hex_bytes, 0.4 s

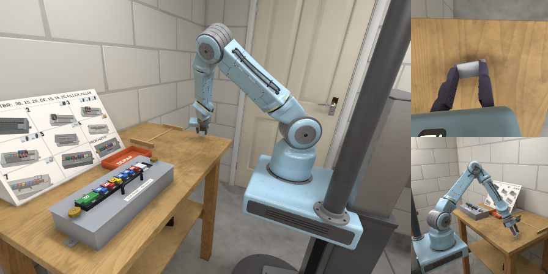R 18 379 1021, 8 85 52, 99 0 -16, 32. Camera 1325, 2 37 93, 100 -6 0

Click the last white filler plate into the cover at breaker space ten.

8D37C55327E9806809FFF
